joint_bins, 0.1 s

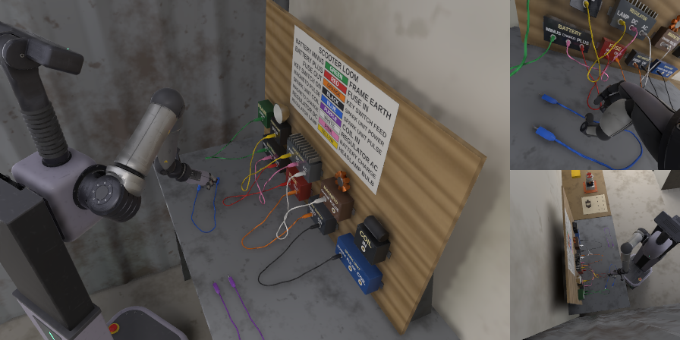R joints 123 -3 23 118 64 57 19, 478 -93 78, 42 14 -90, 40 -92 4, 12, tips 14 22 91, 14 57 91, 5 37 62, -8 34 56. Torso joints 799. Base. Camera -340 -833 1062, 64 41 -65, 54 -84 0

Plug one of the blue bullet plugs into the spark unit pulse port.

117 127 125 117 116 128 134 39 128 128 128 128 128 128 128 128 128 128 128 128 128 128 128 128
